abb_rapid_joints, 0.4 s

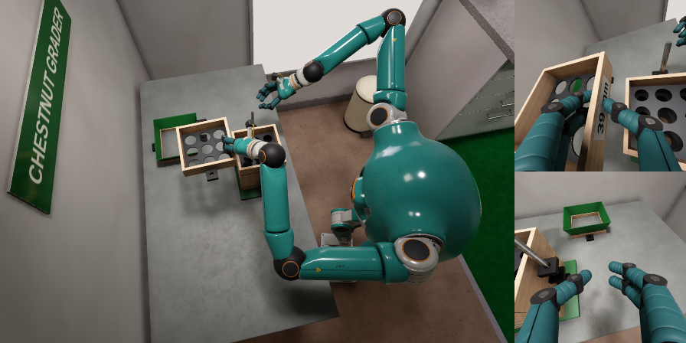R joints 64 126 -47 133 -117 30 -28, 509 -380 184, 76 6 -64, 8 -100 0, 24, tips 0 -21 145, 12 20 147, -12 20 147. L joints 104 29 -39 94 -127 78 -93, 603 -126 280, 57 -57 -59, -82 -35 -45, 4, tips 0 12 144, 12 -13 147, -12 -6 146. Torso joints 393. Base. Camera 490 422 1114, 2 -47 -88, -100 -5 0
T_ROB_R: MoveAbsJ [64.0,125.6,-46.6,133.1,-116.5,29.5,-28.4], vmax, fine, tool0;
T_ROB_R: g_MoveTo 23.5;
T_ROB_R: Set_thumb [0.0,-20.9,145.2];
T_ROB_R: Set_index [11.5,19.9,146.7];
T_ROB_R: Set_middle [-11.5,19.6,146.6];
T_ROB_L: MoveAbsJ [103.7,29.0,-39.1,94.3,-127.5,77.9,-92.8], vmax, fine, tool0;
T_ROB_L: g_MoveTo 3.9;
T_ROB_L: Set_thumb [0.0,11.6,143.8];
T_ROB_L: Set_index [11.5,-12.7,146.8];
T_ROB_L: Set_middle [-11.5,-6.2,146.1];
Set_torso [393.1];
Set_base [0.0,0.0,0.0];

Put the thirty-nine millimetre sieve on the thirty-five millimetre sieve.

T_ROB_R: MoveAbsJ [63.9,125.5,-46.6,133.1,-116.7,29.5,-28.3], vmax, fine, tool0;
T_ROB_R: g_MoveTo 23.9;
T_ROB_R: Set_thumb [0.0,-20.9,145.3];
T_ROB_R: Set_index [11.5,20.1,146.7];
T_ROB_R: Set_middle [-11.5,19.7,146.5];
T_ROB_L: MoveAbsJ [107.6,24.5,-40.2,105.2,-130.4,87.8,-80.9], vmax, fine, tool0;
T_ROB_L: g_MoveTo 0.0;
T_ROB_L: Set_thumb [0.0,-13.5,129.8];
T_ROB_L: Set_index [11.5,14.0,132.5];
T_ROB_L: Set_middle [-11.5,15.8,133.1];
Set_base [-0.1,-0.2,0.0];
